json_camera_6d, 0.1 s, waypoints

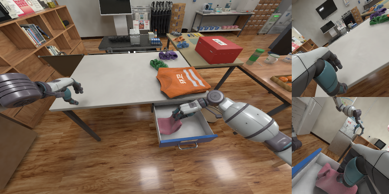R 213 146 661, -36 64 68, -93 -17 -33, 2, tips 17 41 153, 26 62 154, 6 64 155. L -384 -3 545, -2 52 85, 9 85 -52, 53, tips 22 -21 153, 30 -94 155, 6 -94 154. Base. Head -6 49. Camera 1350, 0 -66 -75
{"right": {"position": [0.213, 0.146, 0.661], "rotation": [0.098, 0.749, -0.656, -0.927, -0.171, -0.334], "gripper": 0.002, "thumb": [0.017, 0.041, 0.153], "index": [0.026, 0.062, 0.154], "middle": [0.006, 0.064, 0.155]}, "left": {"position": [-0.384, -0.003, 0.545], "rotation": [0.996, -0.072, 0.062, 0.093, 0.849, -0.521], "gripper": 0.053, "thumb": [0.022, -0.021, 0.153], "index": [0.030, -0.094, 0.155], "middle": [0.006, -0.094, 0.154]}, "base": [0.000, 0.000, 0.000], "head": [-0.098, 0.851]}

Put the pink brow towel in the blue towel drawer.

{"right": {"position": [0.218, 0.149, 0.664], "rotation": [0.098, 0.748, -0.657, -0.930, -0.167, -0.329], "gripper": 0.000, "thumb": [0.024, 0.070, 0.143], "index": [0.029, 0.045, 0.147], "middle": [0.007, 0.052, 0.150]}, "left": {"position": [-0.384, -0.003, 0.544], "rotation": [0.995, -0.072, 0.063, 0.094, 0.853, -0.513], "gripper": 0.053, "thumb": [0.022, -0.021, 0.153], "index": [0.030, -0.095, 0.154], "middle": [0.006, -0.094, 0.154]}, "base": [0.000, 0.000, 0.000], "head": [-0.105, 0.863]}
